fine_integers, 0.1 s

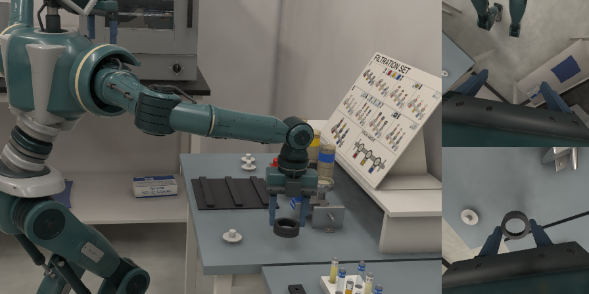R 196 -690 834, 0 0 -100, 69 -72 0, 58. L 308 184 1120, 0 0 -100, 0 100 0, 110. Base. Camera -724 -1324 1391, 69 64 -33, 69 -72 5
19635,-69047,83368,29141,11697,-28,5784,30830,18444,111995,3,31414,0,11000,0,0,0

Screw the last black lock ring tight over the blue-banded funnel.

21014,-68845,88267,27016,15996,-14,5543,30845,18456,111967,3,31415,4,11000,-12,12,-2
